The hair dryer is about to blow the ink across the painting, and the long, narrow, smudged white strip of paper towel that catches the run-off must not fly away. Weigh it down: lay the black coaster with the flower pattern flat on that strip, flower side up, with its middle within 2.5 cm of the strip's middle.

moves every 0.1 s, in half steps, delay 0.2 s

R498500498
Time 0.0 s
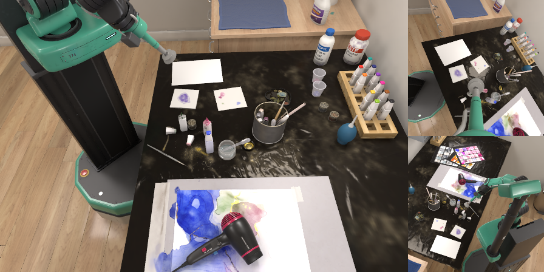C553 R468629416544586527586468461040e394514433

hold
R500502498500502502500
R505506494500504504500
R509512491499506506500
R513518487499510510500
R520524484497512512500
R526528483495514511500
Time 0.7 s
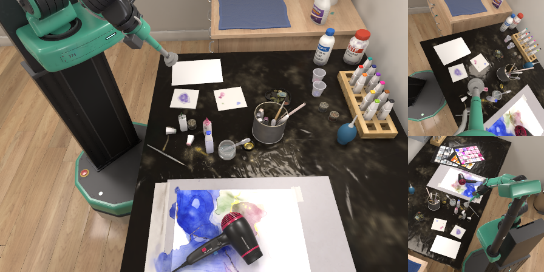C553 R470632415541588525586472457040e397515431

R532530481495518511500
R538532482495520511500
R548534483493522509500
R558536486491522507500
R566536489490524503500
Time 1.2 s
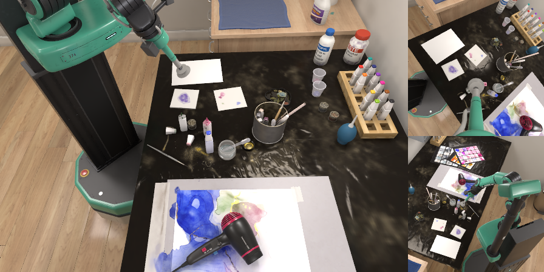C553 R480641410534593514580479444040e409518427

R573536496490526499500
R578534504492524495500
R583534515495524491500
R584534523495522487500
R585532533498520484500
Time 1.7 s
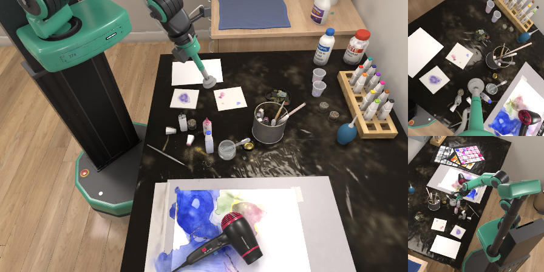C553 R501651410535594499567474430040e426526427

R584528543502518482500
R579526551504518480500
R574526558506514481500
R568522562508512483500
R558520563510510485500
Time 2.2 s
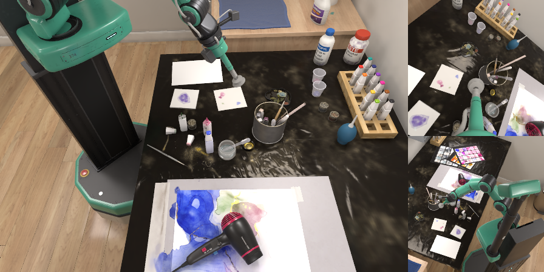C553 R523660422548587494550467420040e441537433

R548516560512508485500
R538514554511504487500
R529510547509502489500
R520506536509502491500
R514504524
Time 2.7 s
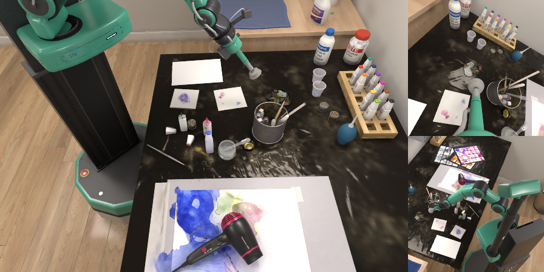C553 R536665437558582497541468414040e447546440

R505502511504500496500
hold
hold
R498496500500500500500
hold
